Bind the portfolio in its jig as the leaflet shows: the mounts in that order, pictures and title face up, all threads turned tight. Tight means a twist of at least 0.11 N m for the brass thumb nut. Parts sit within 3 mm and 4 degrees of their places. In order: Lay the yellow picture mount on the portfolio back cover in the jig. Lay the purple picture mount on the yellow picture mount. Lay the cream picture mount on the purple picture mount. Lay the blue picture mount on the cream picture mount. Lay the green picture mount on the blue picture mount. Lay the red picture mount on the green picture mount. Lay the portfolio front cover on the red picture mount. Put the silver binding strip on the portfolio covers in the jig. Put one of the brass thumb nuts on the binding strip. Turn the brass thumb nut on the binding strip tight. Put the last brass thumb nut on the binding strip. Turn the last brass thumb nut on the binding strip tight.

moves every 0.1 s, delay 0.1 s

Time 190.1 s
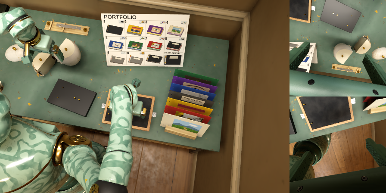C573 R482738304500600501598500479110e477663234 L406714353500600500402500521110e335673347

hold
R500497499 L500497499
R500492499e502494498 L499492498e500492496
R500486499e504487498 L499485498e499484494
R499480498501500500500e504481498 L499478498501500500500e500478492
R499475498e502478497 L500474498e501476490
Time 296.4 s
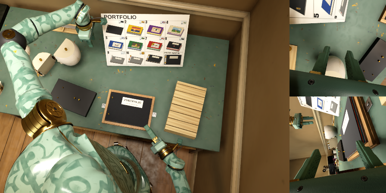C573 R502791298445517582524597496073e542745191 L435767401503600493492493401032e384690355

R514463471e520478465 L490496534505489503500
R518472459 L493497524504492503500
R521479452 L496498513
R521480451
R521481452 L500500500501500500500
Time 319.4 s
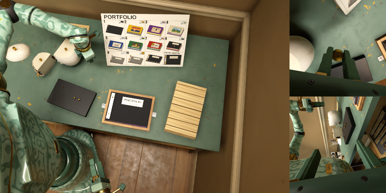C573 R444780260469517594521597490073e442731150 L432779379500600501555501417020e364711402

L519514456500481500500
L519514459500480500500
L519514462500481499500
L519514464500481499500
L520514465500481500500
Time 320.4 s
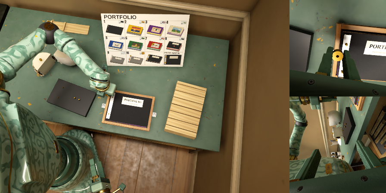C573 R444780260469517594521597490073e442731150 L452794339499600501596501472020e399729387

L505521492500495499500
L501514498
hold
L500500501500500500500
hold
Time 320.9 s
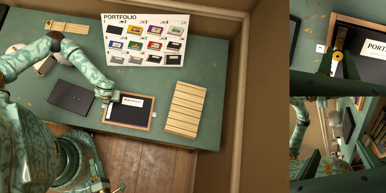C573 R444780260469517594521597490073e442731150 L456802334500600501598500482020e402735382

hold
L501500507
L502502513
L503502514
L502502511
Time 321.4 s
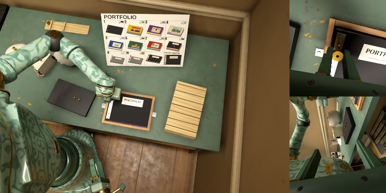C573 R444780260469517594521597490073e442731150 L456803338500600501598500482020e401735383

hold
L500500502
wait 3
L499501500
L499503500
L499504500
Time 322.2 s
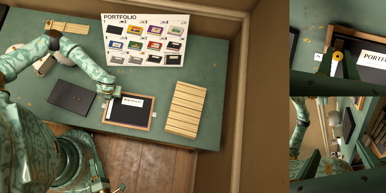C573 R444780260469517594521597490073e442731150 L457803340500600501598500482020e400735383

L499504500
L500504500
L500504500
L500505500
L499507500
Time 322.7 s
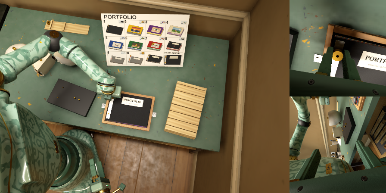C573 R444780260469517594521597490073e442731150 L457805340500600501598500482020e400735383

L500500500
hold
hold
hold
hold
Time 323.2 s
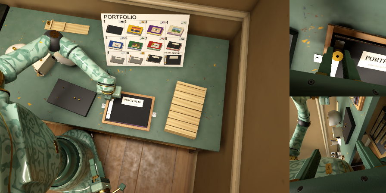C573 R444780260469517594521597490073e442731150 L457805340500600501598500482020e400736383

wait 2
L500500502
L500500504
L501500505
L500500500
hold
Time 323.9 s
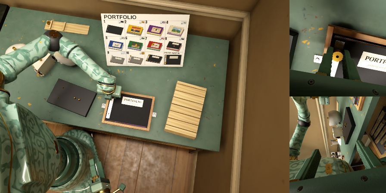C573 R444780259469517594521597490073e442731150 L457805341500600500598500482020e400735383

L500500499500500500504
hold
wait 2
L500500500500522500506
L500500500500545500500
L499500500500554501500
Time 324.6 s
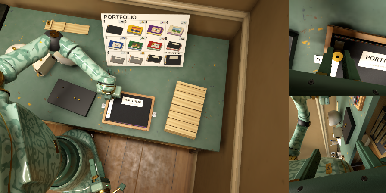C573 R444780260469517594521597490073e442731150 L457805341500600501596500471020e400735383

L499500500500554501500
L499500500500555501500
L499500500500555501500
L499500501500555501500
L499500501500555501500
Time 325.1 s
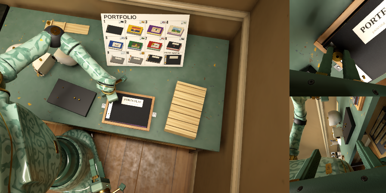C573 R444780260469517594521597490073e442731150 L457805340500600501527501404020e404728384

L499500501500556501500
L499500502500555501500
L499500502500554501500
L499500502500555501500
L499500503500556501500
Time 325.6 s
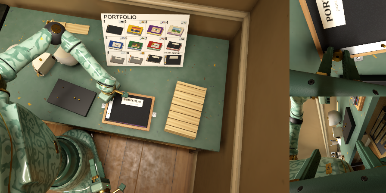C573 R444780259469517594521597490073e442731150 L457805340500600500434500425020e407722384

L500500503500555501500
L500499503500555501500
L501499503501555500500
L501499504501555500500
L501499504501555500500
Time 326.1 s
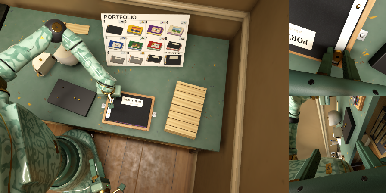C573 R444780260469517594521597490073e442731150 L456805340500600500401500515020e410716383

L502499503500555500500
L502499503500555500500
L503499503501555500500
L503499503501555499500
L503499502500555499500
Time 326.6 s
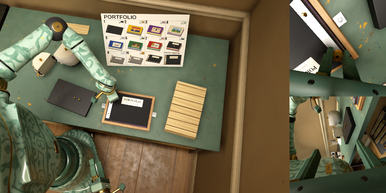C573 R444780260469517594521597490073e442731150 L456805340499600500460500592020e413710382

L503499502500551500510
L503499502500533500500
hold
hold
L499500499501496499500
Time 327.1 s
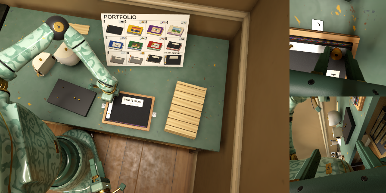C573 R444780260469517594521597490073e442731150 L457805341499600500528500596030e415707380

L499500499501478499500
L499500500500458500500
L500499500500447500500
L500499500500445500500
L500499500500445499500
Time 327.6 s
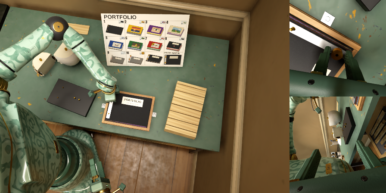C573 R444780260469517594521597490073e442731150 L457805341499600501478499598030e413709381

L500500500500445499500
L499500500501445499500
L499500500501445500500
L500499500500445499500
L500500500500445499500
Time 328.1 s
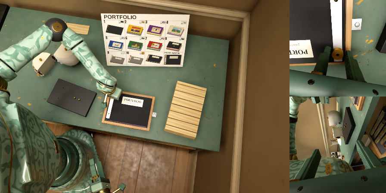C573 R444780260469517594521597490073e442731150 L457805341499600501406499534030e411714383

L499499500500445499500
L499499500500445500500
L500500499500445500500
L500500500501445499500
L500500500501445499500
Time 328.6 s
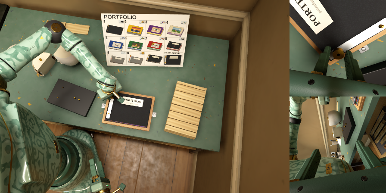C573 R444780260469517594521597490073e442731150 L457805340499600500421499439030e407720384

L499499500501445499500
L499500500500445500500
L500500500500446500500
L500500500500445499500
L500499499501446499500
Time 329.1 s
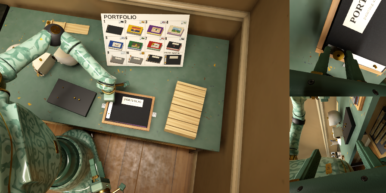C573 R444780260469517594521597490073e442731150 L457805341499600500509500400030e404727384

L499499500501444500500
L499499500501444500500
L499500500501445499500
L500500500500446499500
L500500500500445499500
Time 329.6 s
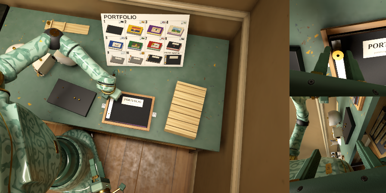C573 R444780260469517594521597490073e442731150 L457805341500600501589501454030e401734384

L500500500501445500500
L499499499501445500500e497509497
L500499499500445499500e499504499
L500500500500445499500
L500500500500449500500
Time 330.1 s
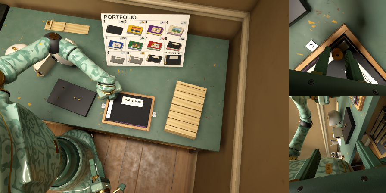C573 R444780260469517594521597490073e442731150 L457804340500600501587500550030e399739382

L499499500500467500500
hold
hold
L500500500500501500486
hold
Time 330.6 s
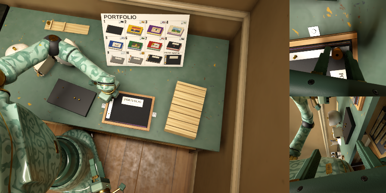C573 R444780260469517594521597490073e442731150 L457804341500600500552500585030e397742381

hold
hold
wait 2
L500500500500522500500
L500500500500544500500
L500500500500554500500
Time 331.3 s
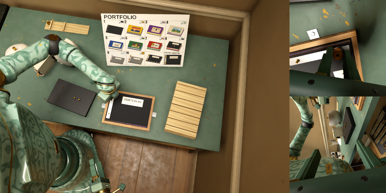C573 R444780260469517594521597490073e442731150 L457804340500600500569500572021e398741381

L500500500500554500500
L500500500500555501500
L500500500500555501500
L500500500500555501500
L500500500500554500500
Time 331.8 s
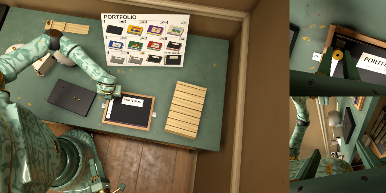C573 R444780260469517594521597490073e442731150 L457804340500600501598500481021e401734384

L499500500500555501500
L499500500500556501500
L499500500500555501500
L499500500500554501500
L499500500500555501500
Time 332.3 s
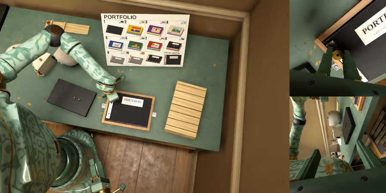C573 R444780260469517594521597490073e442731150 L457804340500600501537501407021e404727384

L499500500500556501500
L499500501500554501500
L499500501500554501500
L499500501500554501500
L499500501500555501500
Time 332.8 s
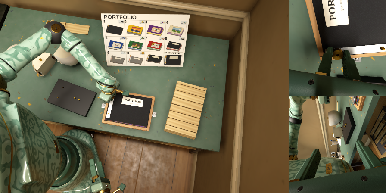C573 R444780260469517594521597490073e442731150 L457805340500600501441501419021e407721384

L499500501500555501500
L499500501500555501500
L499500501500555501500
L500500501500555501500
L500500501500555501500
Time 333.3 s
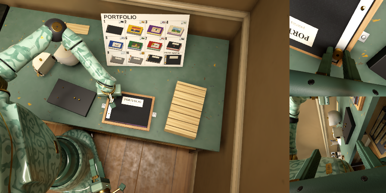C573 R444780260469517594521597490073e442731150 L457805340500600500400500506021e410715383

L500500501500554501500
L500500501500555501500
L500500501500555501500
L500499501500555500500
L501499501500554500500
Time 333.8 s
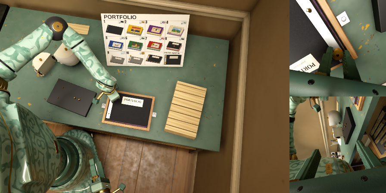C573 R444780260469517594521597490073e442731150 L457805340500600500450500587021e413710382

L501499501500555500500
L501499501500552500510
L501499501500533500500
L500500500
hold
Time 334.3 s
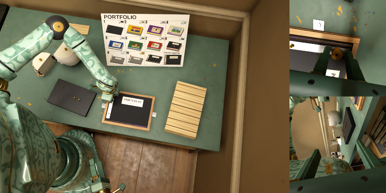C573 R444780260469517594521597490073e442731150 L457805341499600500527500596031e415706380

L500499499501496499500
L500499499501478499500
L500499500500458500500e497504502
L499500500500448500500
L499500500500445500500
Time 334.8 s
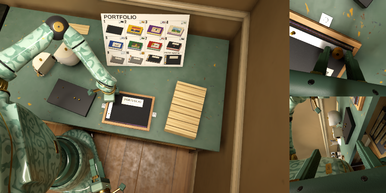C573 R444780260469517594521597490073e442731150 L457804340500600501488499599031e415707380

L500500500500445499500
L500500501500446499500
L500500500501446500500
L499500500500445500500
L500499500500446499500
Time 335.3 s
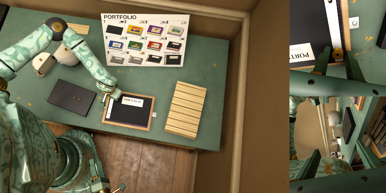C573 R444780260469517594521597490073e442731150 L457805340499600501410499544031e412711382

L499500500501446499500
L499500500501446499500
L500500500500446499500
L500500500500447499500
L500500500500446500500
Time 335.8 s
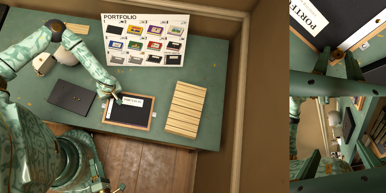C573 R444780260469517594521597490073e442731150 L457805340500600500414500449031e409717384

L500499500500446500500
L500500500501445499500
L499500500501446499500
L499500499500445499500
L500499499500446500500
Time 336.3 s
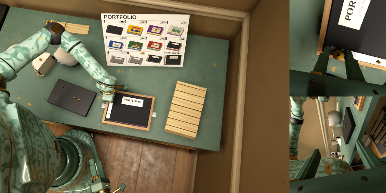C573 R444780260469517594521597490073e442731150 L457805341500600501494500400031e406723384

L500500500501446500500
L500500500501445500500
L499500500500445499500e495510500
L499499500500446499500
L500500500501447499500
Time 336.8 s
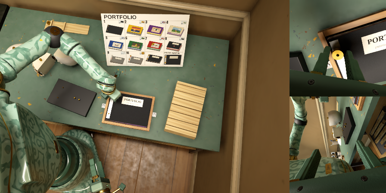C573 R444780260469517594521597490073e442731150 L457805340500600500580500441031e403729384

L500500500501446500500
L500500500500445500500
L499500500500446499500
L499500500501446499500
L500499500501446500500
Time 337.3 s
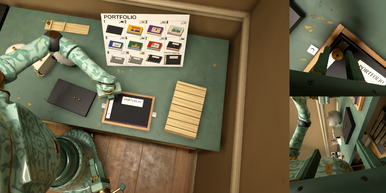C573 R444780260469517594521597490073e442731150 L457805341500600500594500535031e400736383

L500499499500450500500
L500500499500468500500
hold
hold
L499500500500500500485
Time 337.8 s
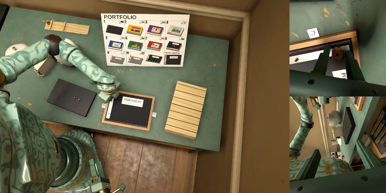C573 R444780260469517594521597490073e442731150 L457805340499600501559500580031e398741381

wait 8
L499499501
hold
hold
L499499501500522500500
L500499501500544500500
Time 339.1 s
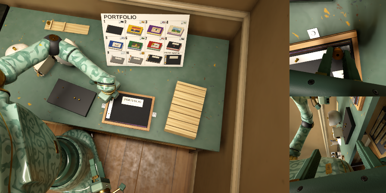C573 R444780260469517594521597490073e442731150 L457805340499600500559500580021e398741381

L500499501500554500500
L499499501500554500500
L499499501500555500500
L499499501500555501500
L499499501500555501500
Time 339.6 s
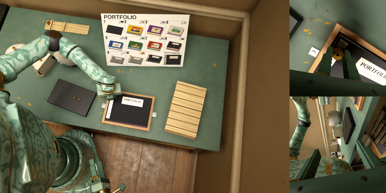C573 R444780260469517594521597490073e442731150 L457805340500600500600500504021e400735383

L499499501500554501500
L499499501500554500500
L499499501500555500500
L499499501500556501500
L499499501500555501500
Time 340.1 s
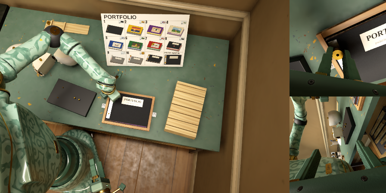C573 R444780260469517594521597490073e442731150 L457805340500600500558500419021e403728384

L499499501500555500500
L499499501500555500500
L499499501500555501500
L499499501500555501500
L499499501500555500500e508484498
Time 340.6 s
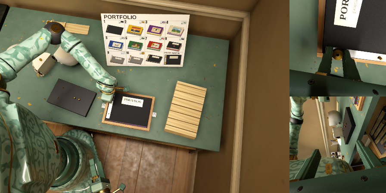C573 R444780260469517594521597490073e442731150 L457805340500600500464500407021e406722384

L499499501500556500500
L499499501500555501500
L499499501500555501500
L500499501500555501500
L500499501500555501500
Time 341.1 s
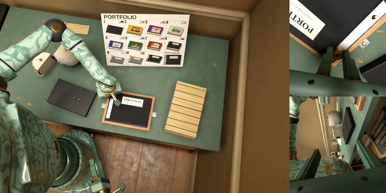C573 R444780260469517594521597490073e442731150 L457805340500600500402500478021e410715383

L500499501500555500500
L500499501500555500500
L500499501500555500500
L500499501500555500500
L500499501500555500500
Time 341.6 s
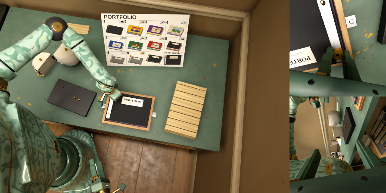C573 R444780260469517594521597490073e442731150 L457805340500600500428500570021e412710382

L500499501500556500500
L500499501501555500500
L500499501501552500510
L500499501500533500500
hold
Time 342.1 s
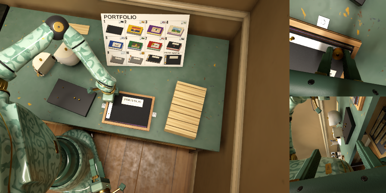C573 R444780260469517594521597490073e442731150 L457805340500600500517500599031e415705380

hold
L500500500501496500500
L500500500501477500500
L499500500500457500500
L499499500500445500500
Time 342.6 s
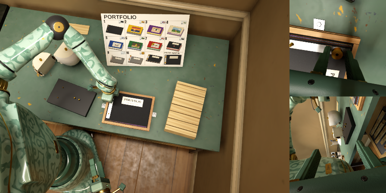C573 R444780260469517594521597490073e442731150 L457805341500600501516499599031e415705379

L500499500500443499500
L500500500501443499500
L499500500500443500500
L499500500500443500500
L499500500500443499500
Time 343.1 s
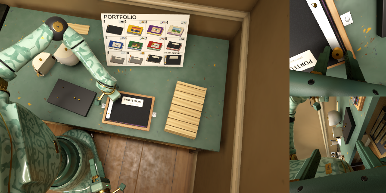C573 R444780260469517594521597490073e442731150 L457805341500600501425499566031e412710382

L500500500501444499500
L500500500501443499500
L500499500500443499500
L500499500500443499500
L499500500500444500500
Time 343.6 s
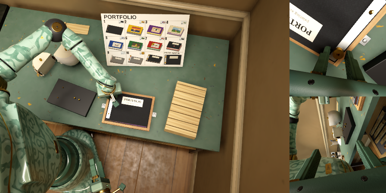C573 R444780260469517594521597490073e442731150 L457805341500600501405500469031e409716383

L500500499500443500500
L500500500501443499500
L500500500501442499500
L499500500500443499500
L499500500500443499500
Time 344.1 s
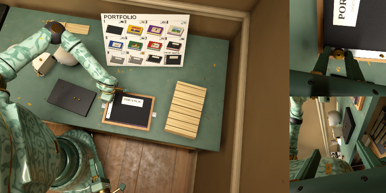C573 R444780260469517594521597490073e442731150 L457805341500600501478500402031e406723384

L500500500501444500500
L500499500501444500500
L500499499500444499500e495510500
L499500500500444499500
L499500500501444500500
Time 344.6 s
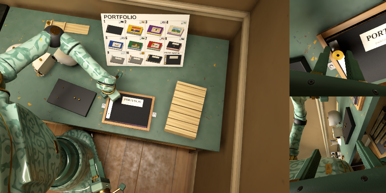C573 R444780260469517594521597490073e442731150 L457805340500600500572500431031e403729384

L500500500501443500500
L500500500500443499500
L500500500500444499500
L499500500501444500500
L500499499501447500500
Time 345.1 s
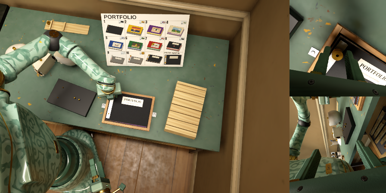C573 R444780260469517594521597490073e442731150 L457805341500600500596500526031e399736383

L500499499500467499500
L500500500500487499500
L499500500500498500500
L499500500500500500485
hold
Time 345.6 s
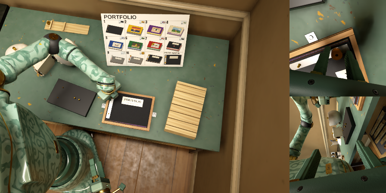C573 R444780260469517594521597490073e442731150 L457805341500600501571500570031e398740382

hold
hold
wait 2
L500500500500523500500
L500500500500546501500
L500500500500556501500
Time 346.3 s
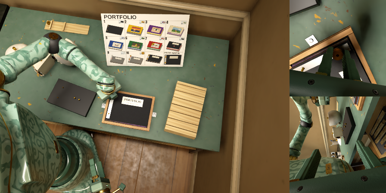C573 R444780260469517594521597490073e442731150 L457805340500600500585500553020e398739382

L500500500500557501500
L500500500500557500500
L499500500500556500500
L499500500500556501500
L499500500500557501500
